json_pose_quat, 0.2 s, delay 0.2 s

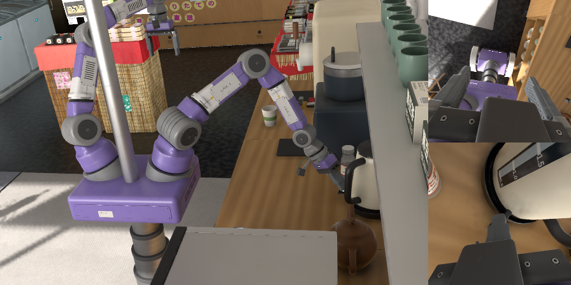R 144 -689 48, -16 -57 -81, -74 -47 48, 0. L 429 -24 470, 0 0 -100, 0 -100 0, 94. Camera -1385 -672 1019, 86 24 -45, 21 -97 -12
{"right": {"position": [0.144, -0.689, 0.048], "rotation": [0.305, 0.856, -0.414, 0.052], "gripper": 0.000}, "left": {"position": [0.429, -0.024, 0.470], "rotation": [0.000, 1.000, 0.000, 0.000], "gripper": 0.094}}

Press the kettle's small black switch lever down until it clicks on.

{"right": {"position": [0.144, -0.689, 0.060]}}
